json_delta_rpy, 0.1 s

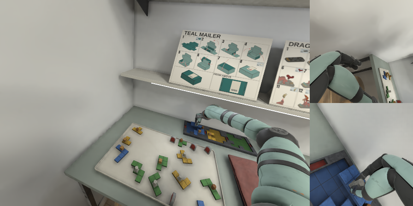R 507 -686 49, -1 2 -100, 83 -56 -2, 3, tips 13 28 104, 13 50 105, 6 36 56. L 164 295 115, 35 -92 15, -85 -24 47, 81, tips 13 10 103, 18 -89 104, 3 -90 105. Base. Head -33 18. Camera 195 -52 524, 71 -51 -49, -52 -84 12

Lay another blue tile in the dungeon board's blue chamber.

{"right": {"position": {"x": -0.4, "y": 0.8, "z": -0.2}, "rotation": {"roll": 0.4, "pitch": -0.8, "yaw": 0.5}, "grip": 0.00}}
